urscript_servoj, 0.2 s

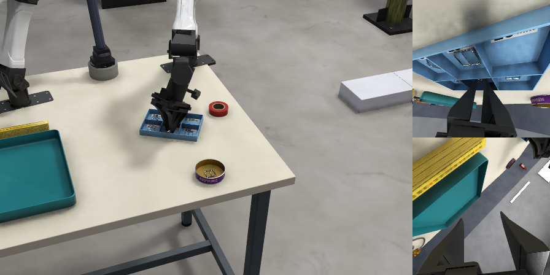R joints -60 -26 140 51 23 -36, 268 -366 129, 85 37 -37, -11 81 58, 75. L joints 29 24 103 28 70 -35, 420 60 16, 19 -50 -85, 93 37 0, 15. Camera 1550 -460 905, -70 40 -60, 48 88 3
servoj([-1.0489, -0.4453, 2.4452, 0.8816, 0.3938, -0.6208]) # right
rq_move(0) # right
servoj([0.5090, 0.4102, 1.7973, 0.4815, 1.2256, -0.6061]) # left
rq_move(203) # left

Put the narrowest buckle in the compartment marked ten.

servoj([0.5090, 0.4080, 1.7831, 0.5186, 1.2256, -0.6059]) # left
rq_move(213) # left
